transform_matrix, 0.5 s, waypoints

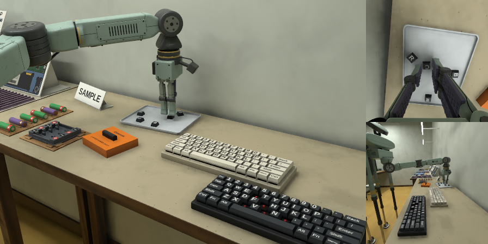R 837 144 39, 0 0 -100, -87 -50 0, 21. Base. Camera 190 -694 436, 59 71 -39, 77 -64 -1
matrix: 0.497 -0.868 0.000 0.837 -0.868 -0.497 -0.003 0.144 0.002 0.001 -1.000 0.039; gripper: 0.021
base: 0.000 0.000 0.000

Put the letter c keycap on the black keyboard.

matrix: 0.519 -0.855 0.001 0.838 -0.855 -0.519 -0.002 0.144 0.002 0.000 -1.000 0.029
